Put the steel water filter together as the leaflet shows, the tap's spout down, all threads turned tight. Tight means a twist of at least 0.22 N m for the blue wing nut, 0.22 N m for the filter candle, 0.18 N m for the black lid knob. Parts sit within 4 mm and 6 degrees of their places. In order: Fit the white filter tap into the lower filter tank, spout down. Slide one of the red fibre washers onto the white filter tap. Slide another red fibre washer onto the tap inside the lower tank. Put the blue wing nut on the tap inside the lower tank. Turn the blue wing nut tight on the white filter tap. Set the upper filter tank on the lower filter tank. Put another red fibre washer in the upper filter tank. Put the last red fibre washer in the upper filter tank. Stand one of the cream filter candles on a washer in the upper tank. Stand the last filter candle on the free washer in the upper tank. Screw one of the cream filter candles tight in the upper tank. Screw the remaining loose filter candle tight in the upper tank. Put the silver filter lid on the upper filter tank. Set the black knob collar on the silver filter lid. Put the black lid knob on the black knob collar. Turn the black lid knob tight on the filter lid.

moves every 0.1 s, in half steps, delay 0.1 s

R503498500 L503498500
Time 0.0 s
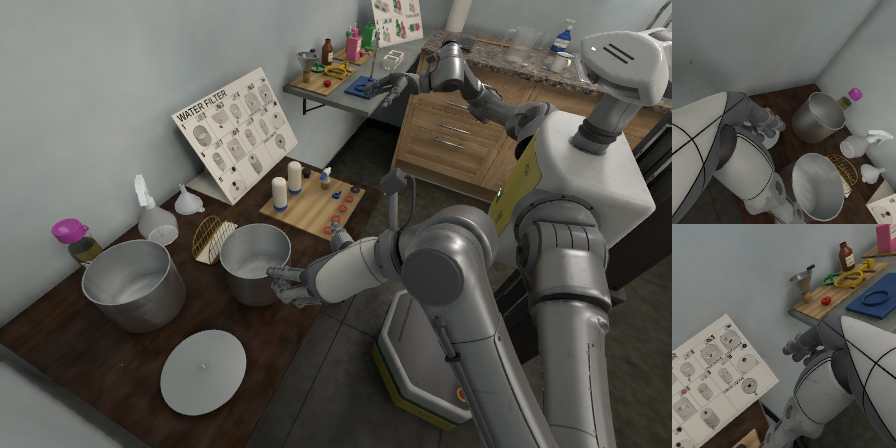C547 R541615500420549466465508593104t509490633i525612635m507613635r489613631e654630534 L496600327460555574569465563103t509510633i525388635m506387635r489387631e571609243

R503496500 L503496500
R503488500e499490499 L503488500e500488500
R503476500e499478499 L503476500e500476500
R503464500e500466500 L503464500e500464500
R503456500e497458500 L503456500e497456500
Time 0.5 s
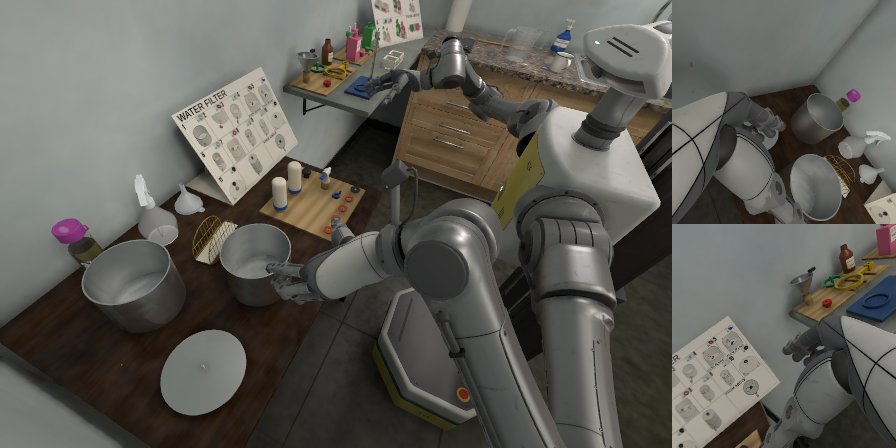C547 R541609500420549466465508593104t509490633i525612635m507613635r489613631e654626534 L496594327460555574569465563103t509510633i525388635m506387635r489387631e571605243

R501446501e496452502 L503446500e496450502
R501446501e496450502 L503444500e497448500
R503448500e496452502 L503448500e497448500
R503456500e497458500 L503456500e500456500
R501458499e499460499 L501458499e499458501
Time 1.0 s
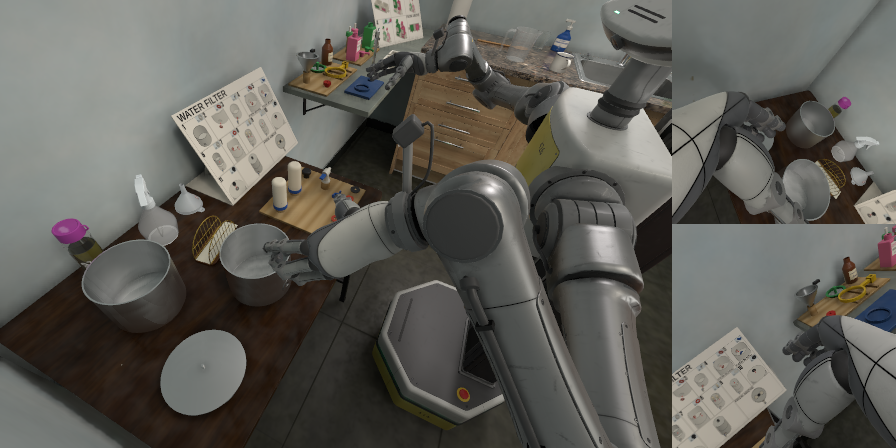C547 R541596500420549466465508593104t509490633i525612635m507613635r489613631e653613534 L496581327460555574569465563103t509510633i525388635m506387635r489387631e570592243

R501458499e500458500 L500456500e500456500
R503454500e500456500 L501454501e499454501
R503454500e500458500 L503454500e500454500
R503454500e500456500 L503452500e500454500
R503456500e500456500 L503454500e500452500
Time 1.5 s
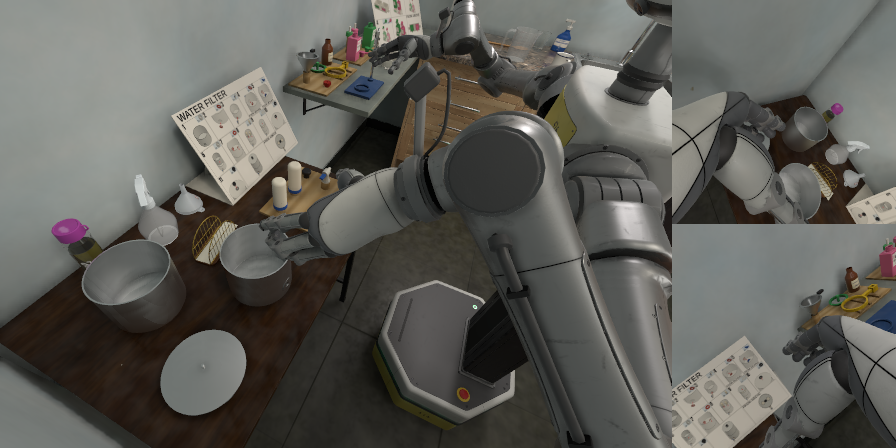C547 R541586500420549466465508593104t509490633i525612635m507613635r489613631e653602534 L495571327460555574569465563103t509510633i525388635m506387635r489387631e570580243

R503456500e500458500 L503456500e500454500
R503454500e497458500 L503454500e499454501
R503454500e499458499 L503454500e499456501
R503454500e500456500 L503454500e499454501
R503452500e500454500 L503452500e500452500
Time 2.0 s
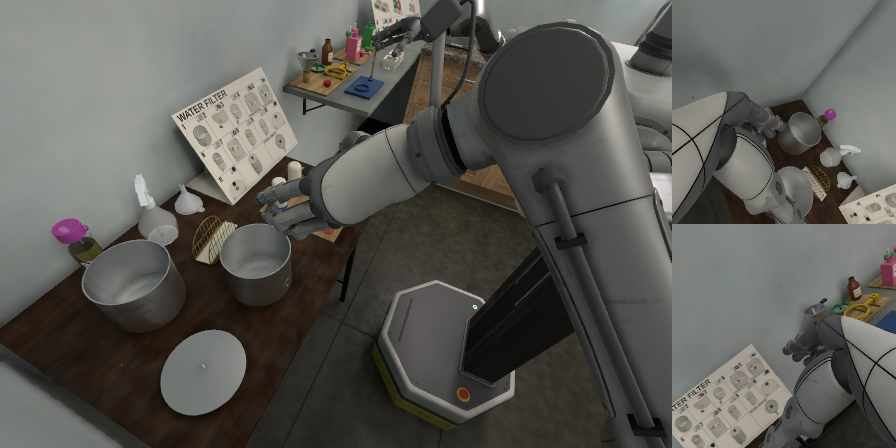C547 R541574500420549466465508593104t509490633i525612635m507613635r489613631e653590534 L495559327460555574569465563103t509510633i525388635m506387635r489387631e570569243

R503452500e500454500 L503452500e500452500
R503458500e501458499 L503456500e500456500
R503468500e503466497 L503466500e503462500
R503480500e503480497 L503478500e503476500
Re499492499
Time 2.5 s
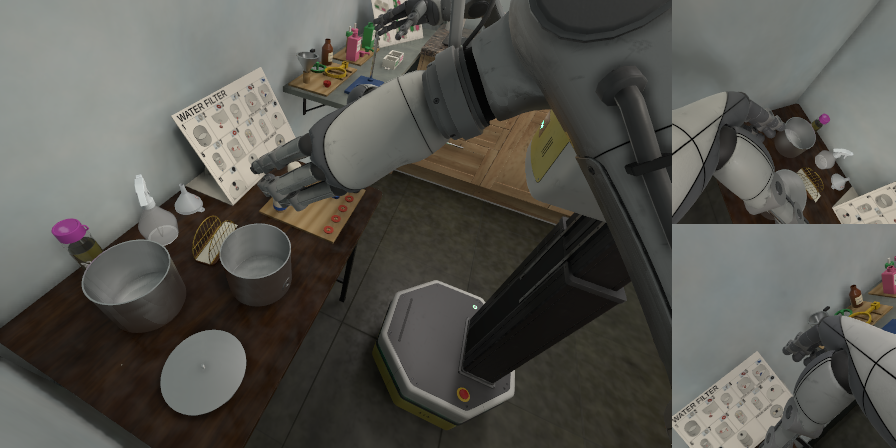C547 R541565500420549466465509593104t509490633i525612635m507613635r489613631e654580534 L496550327460555574569465563103t509510633i525388635m506387635r489387631e571559243

hold
R501496501 L503498500
hold
hold
B500500501
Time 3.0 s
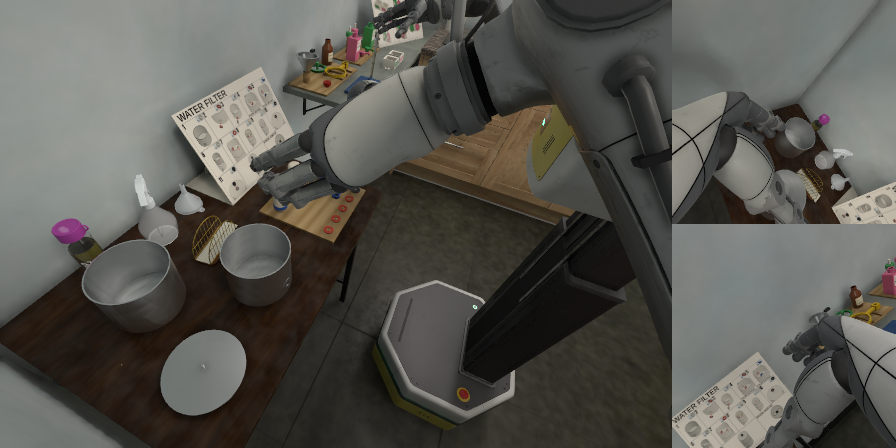C547 R541565500420549466465508593104t509490633i525612635m507613635r489613631e654580534 L496550327460555574569465563103t509510633i525388635m506387635r489387631e571559243

B502499508
B505499521
B508498536
B510497549
B513496560
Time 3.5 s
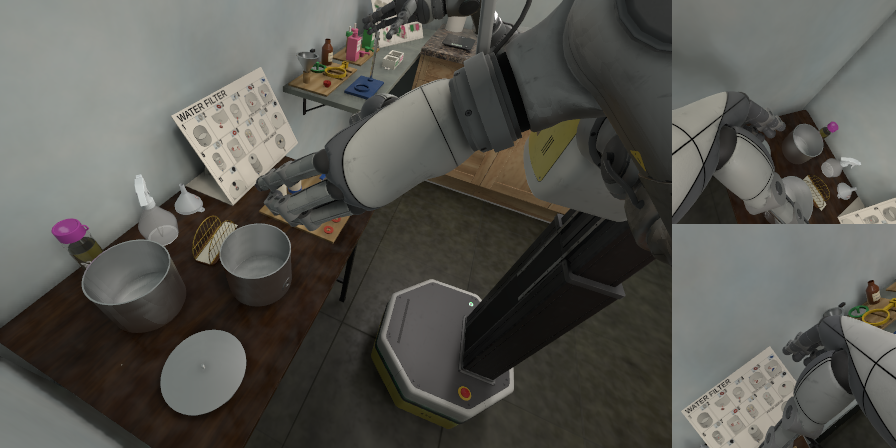C547 R528565491423549458457509590104t509490633i525612635m507613635r489613631e637580536 L499550315454555569563465570103t509510633i525388635m506387635r489387631e581559238

B515496569
B516496574
B517495575
B516495574
B515496569
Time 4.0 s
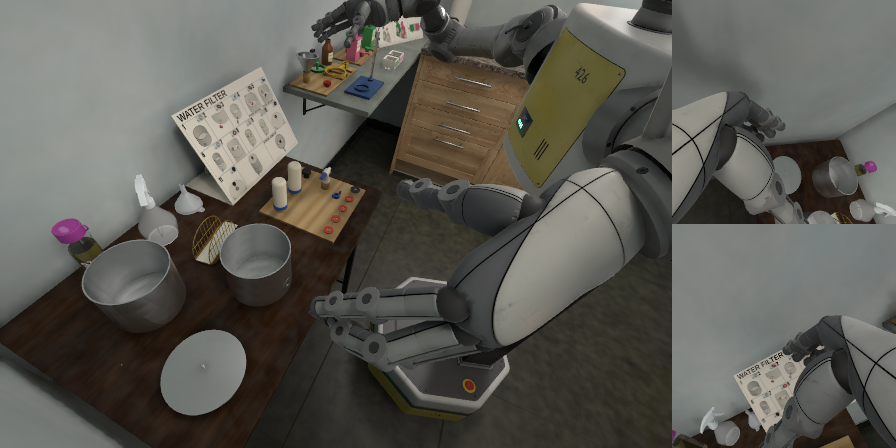C547 R493565459439549438433509574104t509490633i525612635m507613635r489613631e590580534 L516550282436555553540465585103t509510633i525388635m506387635r489387631e614559232

B513497560
B511497548
B508498535
B504499521
hold
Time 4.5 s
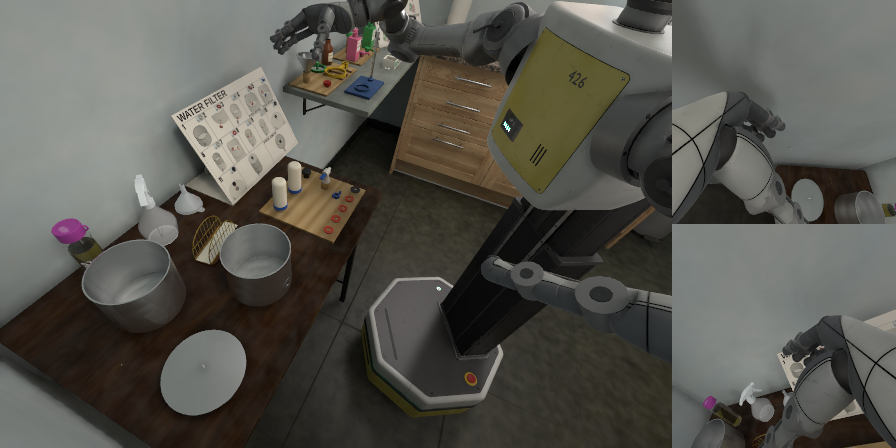C547 R480565441447549431424509564104t509490633i525612635m507613635r489613631e562580527 L527550268429555544529465589103t509510633i525388635m506387635r489387631e634559232

hold
hold
hold
R500500500
hold
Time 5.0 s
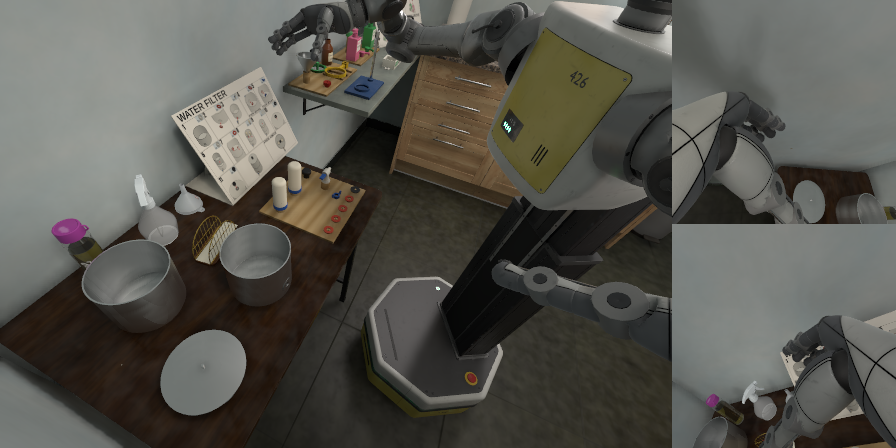C547 R481565441447549431424508564104t509490633i525612635m507613635r489613631e562580527 L527550268429555544529465589103t509510633i525388635m506387635r489387631e634559232

hold
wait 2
Lr500507501
Lr499535497
Li501500500r500565471
Lr500558448
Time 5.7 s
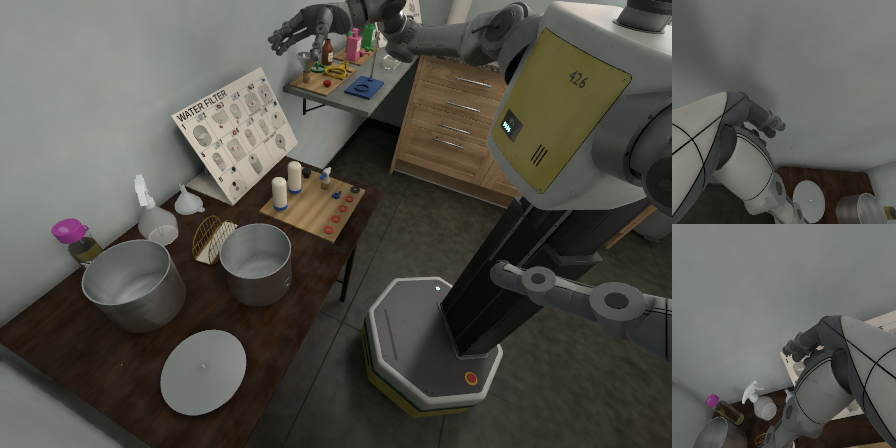C547 R481565441447549431424508564104t509490633i525612635m507613635r489613631e562580527 L527550268429555544529465589103t509510633i525388635m506387635r487425627e634559232

Lr503531446
Lr501507467
hold
hold
Rm500499500 Lr500500499
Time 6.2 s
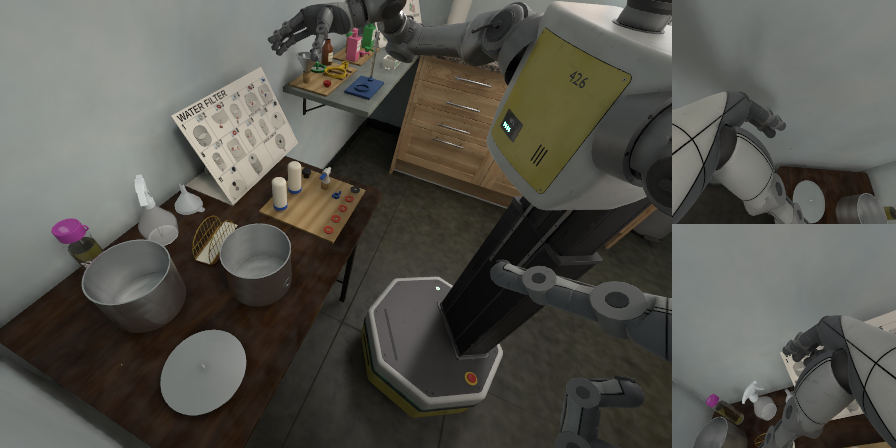C547 R481565441447549431424508564104t509490633i525612635m507613635r489613631e562580527 L527550268429555544529465589103t509510633i526388635m506387635r489457572e634559232

Ri498500500m499487501r500493501
Ri495500500m498454486r499465497
Ri493500499m499442464r500435471
Ri494500499m501452451r500442448
Rm502479463r503469446
Rm501494483r501493467
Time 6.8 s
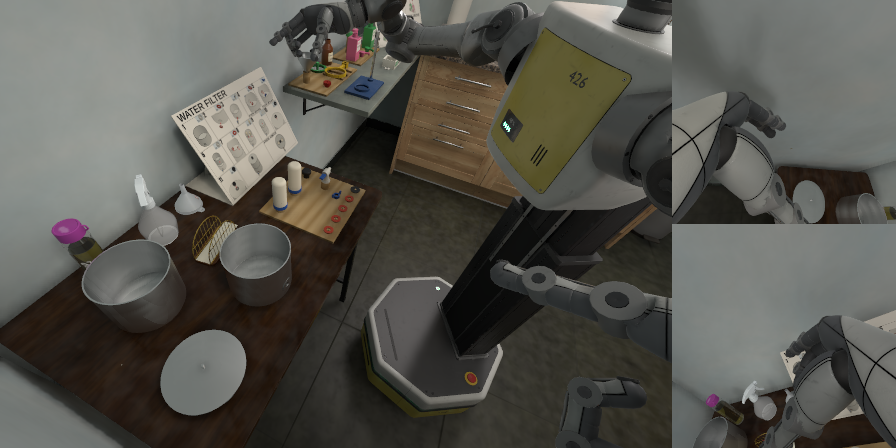C547 R481565441447549431424508564075t509490633i518612634m506550594r489545593e562580527 L527550268429555544529465589103t509510633i526388635m506387635r489457571e634559232

Ri499500500m501498493
Rm500500495
Rr500500499
hold
Rm500500499
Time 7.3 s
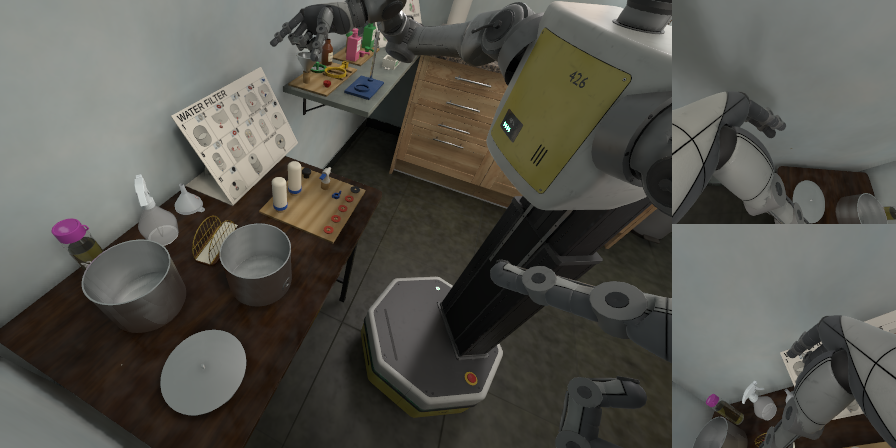C547 R481565441447549431424508564074t509490633i516612634m507547580r489543571e562580527 L527550268429555544529465589103t509510633i526388635m506387635r489457571e634559232

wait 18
Rt501504501i500493502 L498488511511502491500t501496501i500502501m500502500
Rt501507501i500490502 L491478522525506482500t501493501i500506501m500505500
Rt502510501i500487501 L483482533538504473500t502490500i500509500m500508500
Rt502510500i500489500 L481502539548502468500t502490500i500509500m500510500
Rt502510500i500490500 L479530541555496469500t502490500m500511500
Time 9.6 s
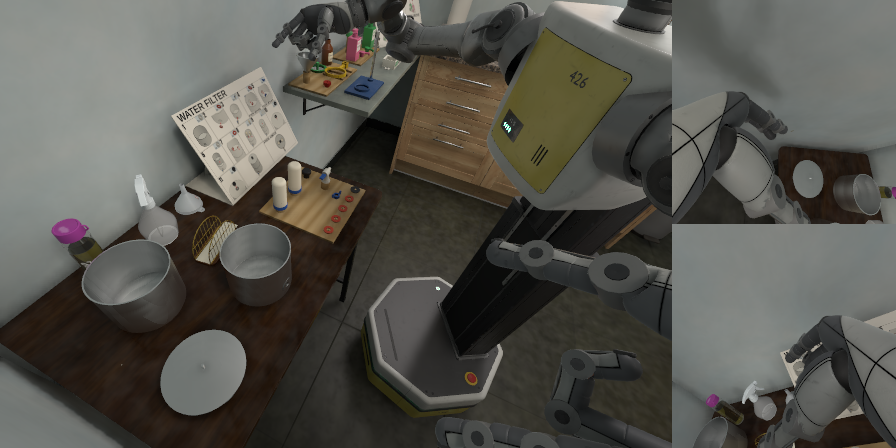C547 R481565441447549431424508564059t510499634i516600636m507547580r489543571e562580527 L525547273438554557524444579089t510501634i526397637m506394635r489457571e628547231

Rt502509500i500491500 L482556540558490469500t502490500i500505499m500511500
Rt502510500i500490500 L484574545558486472500t502489500i500507499m500511500
Rt502510500i500490500 L485582549557484470500t502489500i500509500m500511500e493494499
Rt502510500i500490500 L487588556557482470500t502490500i500510500m500511500e490498499
Rt502509500 L490588564557482470500t502490500i500511500m500511500e484502499
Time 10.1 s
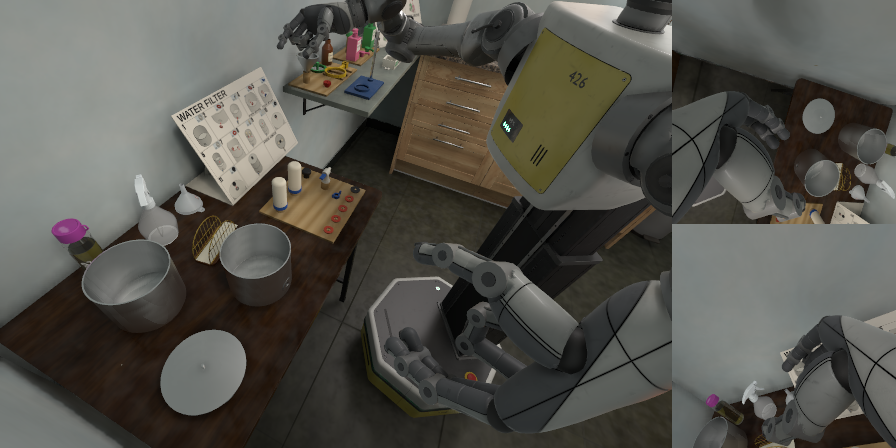C547 R481564441447549431424508564036t513514634i516584636m507547580r489543571e562580527 L519563286443536574496409541059t513485634i526408635m506411635r489457571e625544231

Rt501508500i500494500 L493586573555482469500i500511500m500505500e476518497
Rt501507500i500495500 L494582578555482469500t500498500i500505500m500505500
Rt500506499i501487498m500500499r500500499 L495574585555484466500t500498500i500505500m500504500
Rt500498500i500498500m500500501r500501500 L499566591555484466500t500498500m500503500
Rt500500501m500500501 L500558595554486465500t501482496i499510498m500508497r500499498
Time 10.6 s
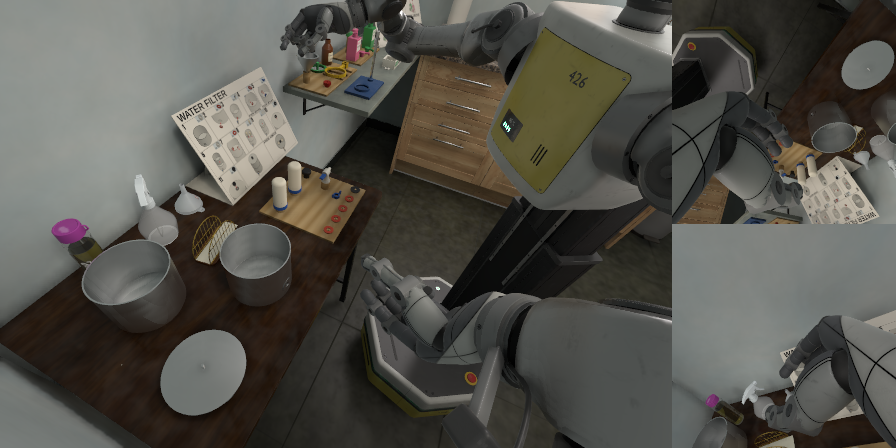C547 R481565441447549431424508564018t514525634i517571635m507547580r489543571e562580527 L516585308437513577464408485039t514477634i526421635m506422635r489457571e616556231

Rt500501500m500500501 L503550598552486464500t500499500i500502500m501500500r501500500
L503540600552488461500
Rr500499500 L502532602552488461500r500500501
L501524603551488459500
L500518600549490458500
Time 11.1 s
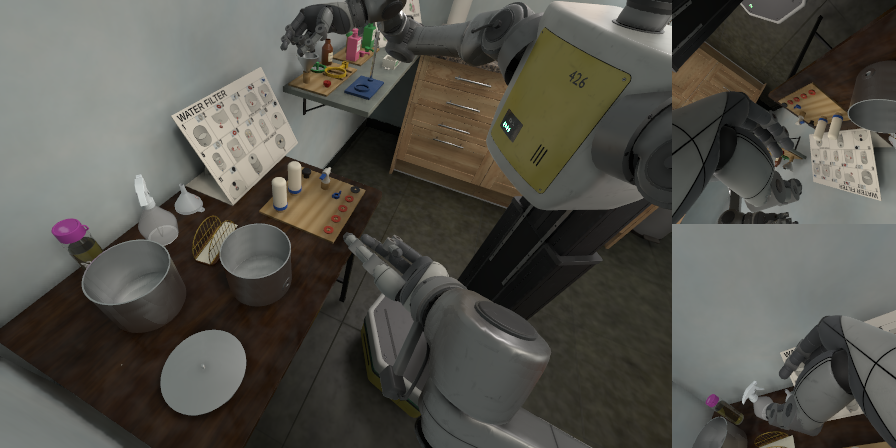C547 R481565441447549431424508564019t515526634i517575636m507547581r489543571e562580527 L515595333430501571441443443037t514476634i526423635m507422635r489456571e606583237

L499510596549490458500
L497506595549490455500
L494500592547492454500
L493496591546494453500
L490496585544494451500
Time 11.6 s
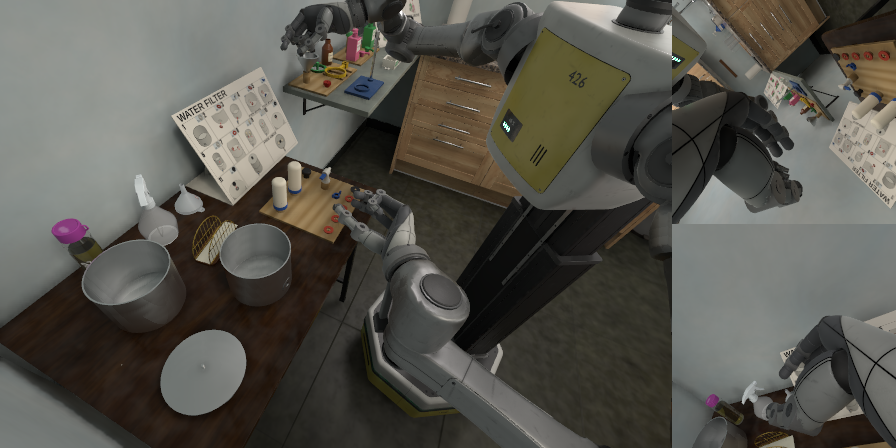C547 R481565441447549431424508564019t515526634i517575636m507547581r489543571e562580527 L513597354425502566434492425037t514476634i526423635m507422635r489456571e597605250

L487494583542492451500
L483494581540492450500
L480494579540494447500
L477496576539494446500
L474500573536494446500
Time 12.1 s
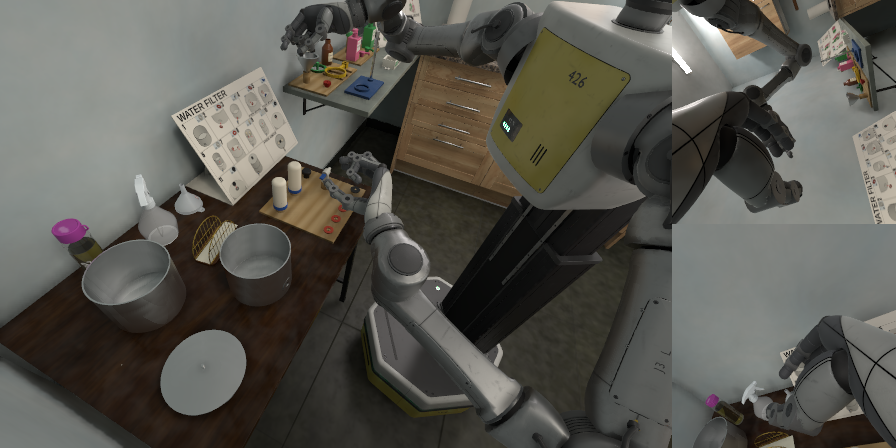C547 R481565441447549431424509564019t515526634i517575636m507547581r489543571e562580527 L506597377425516564452553430037t514476634i526423635m507422635r489456571e588620266

L471504571533494443500
L468506571531494442500
L466512569527494441500
L465518571524492441500
L466522569523492439500
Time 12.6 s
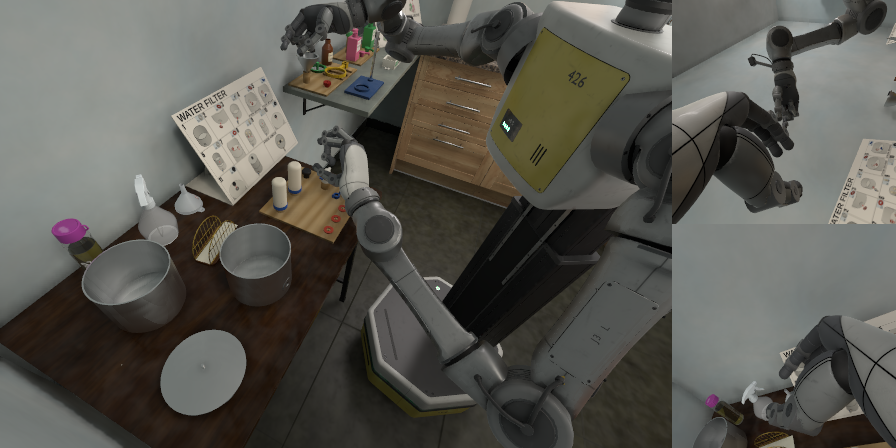C547 R481565441447549431424509564019t515526634i517575636m507547581r489543571e562580527 L498601394434535567488583445037t514476634i526423635m507422635r489456571e578628284

L466528569518492438500
L469534569517494437500
L472538569513494436500
L478544569510494436500
L482548570505494435500
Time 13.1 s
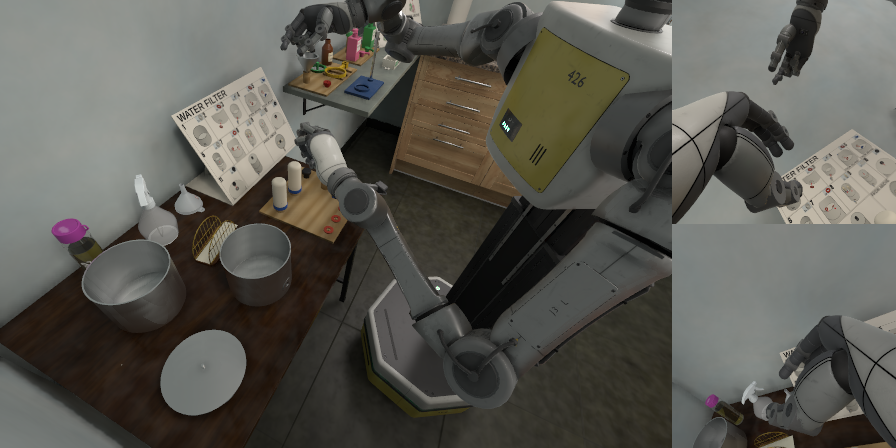C547 R481565441447549431424509564019t515526634i517575636m507547581r489543571e562580527 L490612412457557570540582458037t514476634i526423635m507422635r489456571e567629299

L490550570503494435500
L499552569500496435500
L509552570497498435500e444472549
L519550569494500435500e441466547
L529550567491502435500e444464549
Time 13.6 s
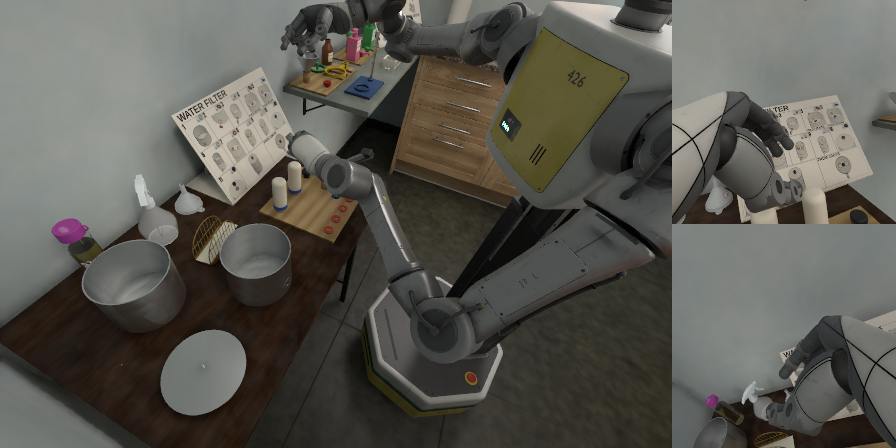C547 R481565441447549431424509564019t515526634i517575636m507547581r489543571e562580527 L491629433498572569583540461037t514476634i526423635m507422635r489456571e554623312

L537548563489504438500e450464552
L535538554491504448500e460468547
L529528540493502461500e471474538
L517514520495500479500e483484522
Le492492509
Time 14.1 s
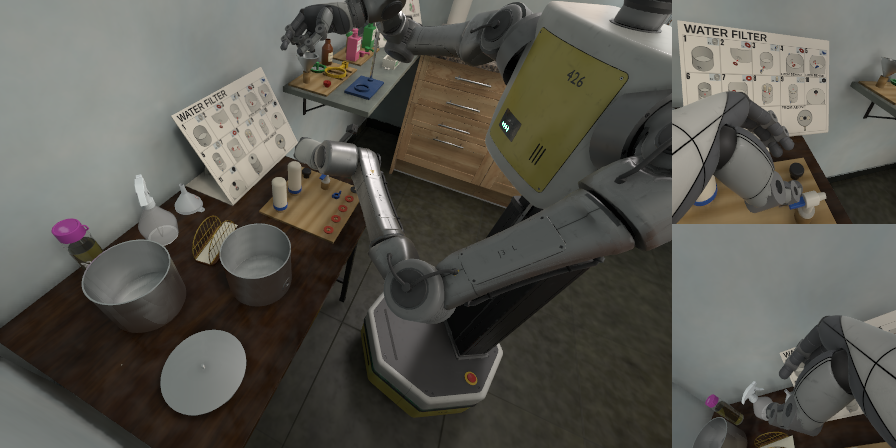C547 R481565441447549431424509564019t515526634i517575636m507547581r489543571e562580527 L499639445530571564590500457037t514476634i526423635m507422635r489456571e546617322

hold
hold
hold
hold
L503496497
R506496497
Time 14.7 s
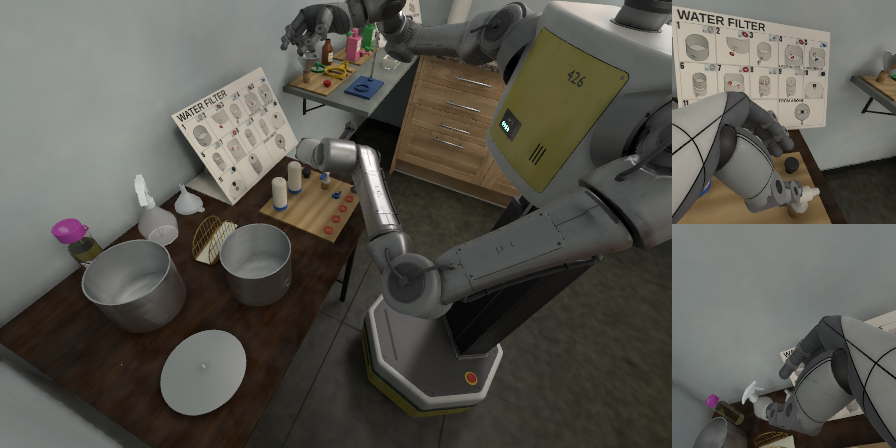C547 R481565441447549431424509564019t515526634i517575636m507547581r489543571e562580527 L500638445530571564590500457037t514476634i526423635m507422635r489456571e545617322

hold
hold
hold
L504514504
L508534512
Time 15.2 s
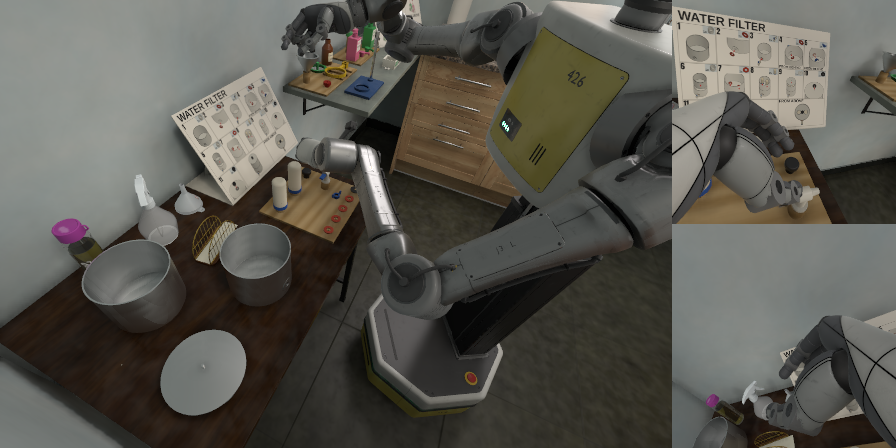C547 R481564441447549431424509564019t515526634i517575636m507547581r489543571e562580527 L500639445530571564590500457037t514476634i526423635m507422635r489456571e546617322

R503498497 L512554519500502500500
L512564522
L512566525
L512560525
L514548523
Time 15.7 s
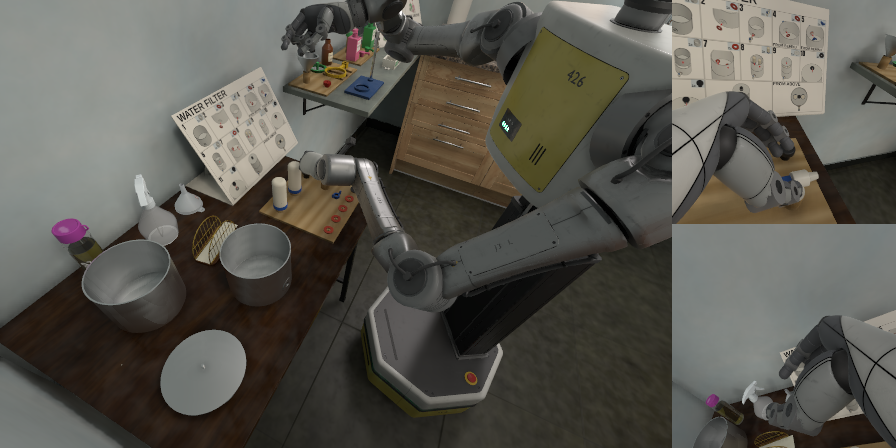C547 R481564441447549431424509564019t515526634i517575636m507547581r489543571e561580527 L502656452531571563590500456037t514476634i526423635m507422635r489456571e551622330

L514538521
L512526516
L510514512
L506504505
L501500501
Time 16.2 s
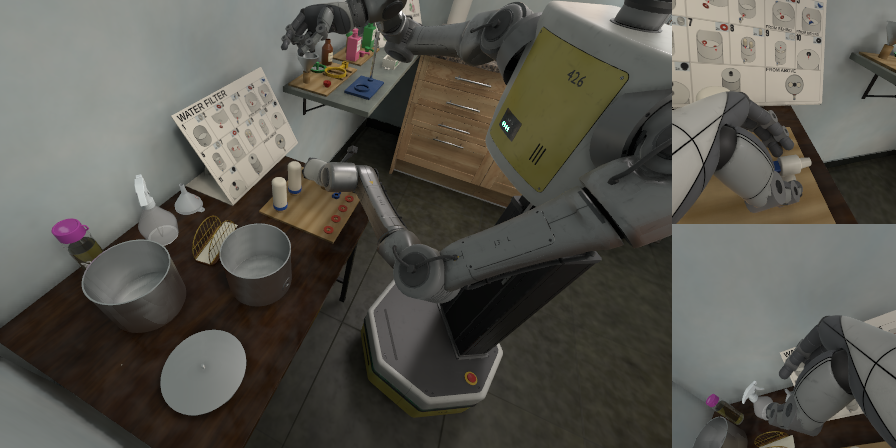C547 R481564441447549431424509564019t515526634i517575636m507547581r489543571e561580526 L505662456531571563590500456037t514476634i526423635m507422635r489456571e555625335

L501498499
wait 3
Lt501497500i500504500m500503500
Lt501495500i500505500m500505500
Li500505500
Lt501496500i500505500m500505500
